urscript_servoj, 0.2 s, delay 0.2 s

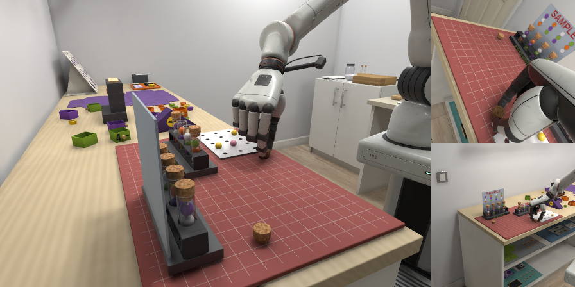R joints 30 10 118 39 48 -106, 563 -143 33, 2 1 -100, 89 45 3, 10, tips 21 42 176, 22 84 178, 9 62 102, -14 57 91, -30 56 82. Torso joints 427. Camera 1007 302 277, -52 -78 -35, -83 56 -2
servoj([0.5257, 0.1660, 2.0595, 0.6818, 0.8417, -1.8509])
rq_move(237)
set_thumb([0.021, 0.042, 0.176])
set_index([0.022, 0.084, 0.178])
set_middle([0.009, 0.062, 0.102])
set_ring([-0.014, 0.057, 0.091])
set_little([-0.030, 0.056, 0.082])
set_torso([0.427])

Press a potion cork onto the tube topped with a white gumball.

servoj([0.5249, 0.1464, 2.0221, 0.6216, 0.8844, -1.7975])
rq_move(255)
set_thumb([0.023, 0.058, 0.172])
set_index([0.025, 0.070, 0.174])
set_middle([0.009, 0.062, 0.095])
set_ring([-0.014, 0.058, 0.085])
set_little([-0.029, 0.057, 0.077])
